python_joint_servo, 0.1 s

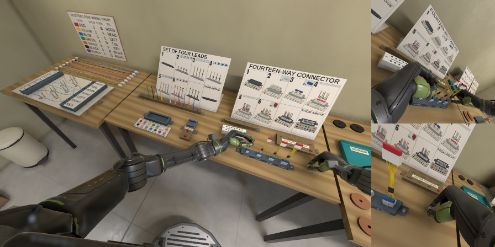R joints 68 85 -110 94 15 -13 99, 439 -503 824, 18 17 -97, 93 -35 12, 0, tips 15 37 125, 16 55 126, 7 45 64, -10 43 57, -22 41 52. L joints 44 -2 -80 51 26 20 107, 493 -238 884, -18 -98 -4, -98 18 -2, 0, tips 15 -39 124, 24 -53 125, 6 -52 124, -10 -43 58, -21 -41 52. Torso joints 460. Base. Head 6 49. Camera 100 4 1426, 66 7 -75, 10 -99 0
right.servo_j([1.192, 1.482, -1.919, 1.633, 0.263, -0.230, 1.728])
right.gripper.move(0.000)
right.move_thumb(0.015, 0.037, 0.125)
right.move_index(0.016, 0.055, 0.126)
right.move_middle(0.007, 0.045, 0.064)
right.move_ring(-0.010, 0.043, 0.057)
right.move_little(-0.022, 0.041, 0.052)
left.servo_j([0.765, -0.027, -1.394, 0.888, 0.447, 0.351, 1.869])
left.gripper.move(0.000)
left.move_thumb(0.015, -0.039, 0.124)
left.move_index(0.024, -0.053, 0.125)
left.move_middle(0.006, -0.052, 0.124)
left.move_ring(-0.010, -0.043, 0.058)
left.move_little(-0.021, -0.041, 0.052)
torso.move(0.460)
base.move(0.000, 0.000, 0.000)
head.move(0.104, 0.850)

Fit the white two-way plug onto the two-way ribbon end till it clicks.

right.servo_j([1.193, 1.482, -1.920, 1.632, 0.264, -0.230, 1.726])
right.gripper.move(0.001)
right.move_thumb(0.017, 0.045, 0.122)
right.move_index(0.017, 0.047, 0.123)
right.move_middle(0.007, 0.045, 0.063)
right.move_ring(-0.010, 0.042, 0.057)
right.move_little(-0.021, 0.041, 0.052)
left.servo_j([0.765, -0.027, -1.394, 0.887, 0.447, 0.352, 1.869])
left.move_thumb(0.015, -0.045, 0.122)
left.move_index(0.022, -0.050, 0.124)
left.move_middle(0.006, -0.050, 0.123)
left.move_little(-0.021, -0.042, 0.052)
